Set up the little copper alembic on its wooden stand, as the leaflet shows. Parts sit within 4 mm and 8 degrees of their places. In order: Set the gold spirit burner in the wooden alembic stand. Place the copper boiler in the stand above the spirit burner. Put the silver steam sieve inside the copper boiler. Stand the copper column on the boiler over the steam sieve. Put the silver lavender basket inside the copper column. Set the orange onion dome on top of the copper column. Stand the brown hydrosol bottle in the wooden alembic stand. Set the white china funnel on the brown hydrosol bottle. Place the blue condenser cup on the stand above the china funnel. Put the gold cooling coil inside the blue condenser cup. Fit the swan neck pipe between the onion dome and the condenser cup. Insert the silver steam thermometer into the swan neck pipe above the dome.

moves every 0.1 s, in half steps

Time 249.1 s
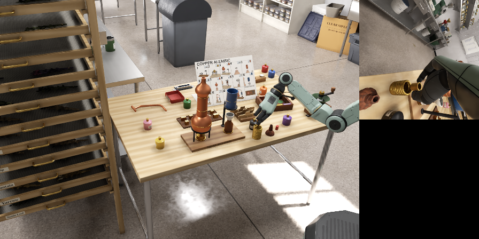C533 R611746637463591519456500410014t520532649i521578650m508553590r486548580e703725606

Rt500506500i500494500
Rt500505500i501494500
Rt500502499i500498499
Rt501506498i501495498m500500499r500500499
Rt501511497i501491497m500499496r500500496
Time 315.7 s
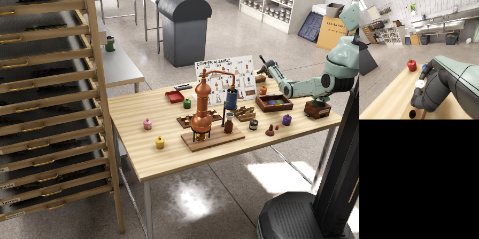C533 R654760824461571558583500556014t523532628i523578631m508553578r486550570e669723686

R498464499e498464499
R500458497e498462499
R500448500e500458500
R500452500e500458500
R500458500e500458500
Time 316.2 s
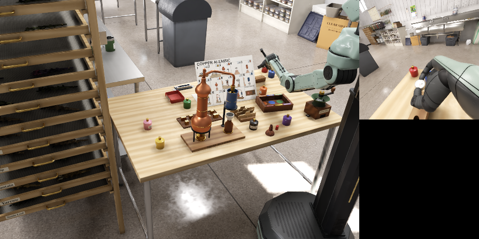C533 R654748824461571559583500556014t523532628i523578631m508553578r486550570e669713686

R500460500e500460500
R500462500e500462500
R501462498e500462500
R501458498e498460499
R500460500e500460500
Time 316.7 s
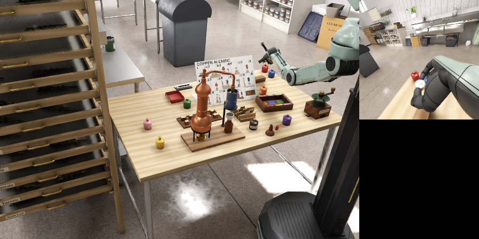C533 R654737824461571558583500556014t523532628i523578631m508553578r486550570e669702686

R500462500e500462500
R500460500t499501500i501495498m500501499r500501500e498462499
R500462500e498462499
R500464500e498462499
R500462497e498462499
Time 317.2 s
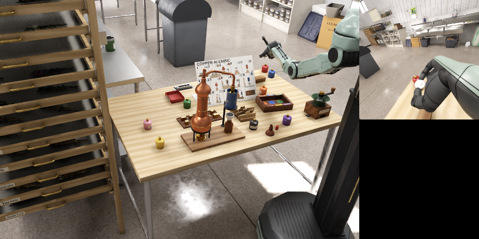C533 R654726824461571559583500556015t522532629i523578631m508554578r486551569e669691686

R500456497e498460499
R500460500e500458500
R500460500e499458502
R500458500e500458500
R500458500e500458500
